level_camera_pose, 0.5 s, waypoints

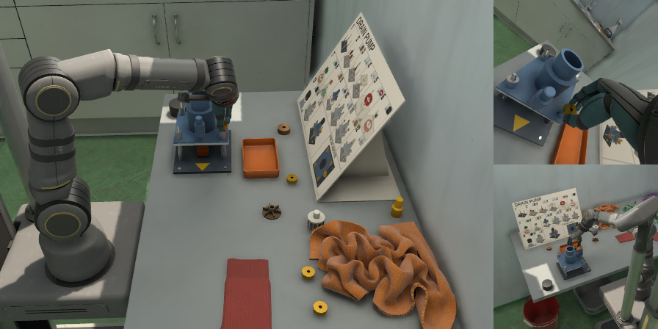R -64 695 1002, -3 100 1, 14 -1 99, 18, tips 13 24 104, 17 56 105, 3 54 104. Base. Camera 809, -1 63 77, 100 1 0
R484674500497600501514499599018t500500500i500500500m500500500 B500500500

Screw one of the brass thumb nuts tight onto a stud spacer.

R484675501500600500567500574003t501504499i500496499m500499499
